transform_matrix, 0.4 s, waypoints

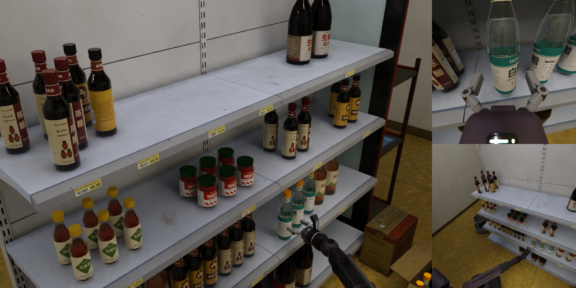R 320 -806 113, 59 -81 -1, -81 -59 1, 70. Camera 645 664 1247, 1 -89 -45, -100 0 -1
matrix: 0.011 -0.807 0.590 0.320 0.000 -0.590 -0.807 -0.806 1.000 0.009 -0.006 0.113; gripper: 0.070

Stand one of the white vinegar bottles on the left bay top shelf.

matrix: 0.010 -0.807 0.590 0.363 0.000 -0.590 -0.807 -0.864 1.000 0.008 -0.006 0.113
